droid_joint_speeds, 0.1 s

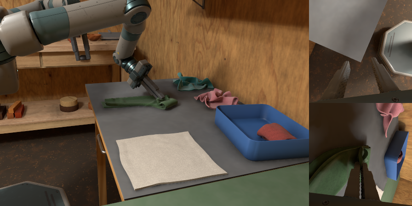R joints 108 12 -133 104 -105 99 66, 641 -250 832, 32 -76 -56, 22 -52 83, 4. L joints 106 53 -88 135 104 -79 13, 443 170 939, 9 -24 -97, -94 -34 0, 50. Torso joints 567. Base. Camera 76 -1135 1203, 48 80 -35, 86 -51 3

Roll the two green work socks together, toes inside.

[0.01, 0.00, 0.01, 0.00, 0.01, 0.00, -0.01, 0.89, 0.00, 0.00, 0.00, 0.00, 0.00, 0.00, 0.00, 0.61, 0.000, 0.000, 0.000, 0.00]
